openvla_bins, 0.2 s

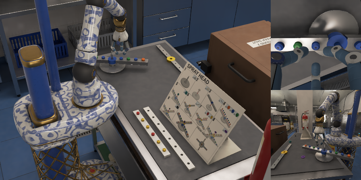R -87 -232 2063, -1 76 65, -81 -39 44, 32, tips 0 -24 147, 21 12 147, -20 12 147. Base. Camera 1206, 0 -79 -61

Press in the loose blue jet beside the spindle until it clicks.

128 127 127 128 128 128 58 128 128 128 128 128 128 128 128 128 128 128 128
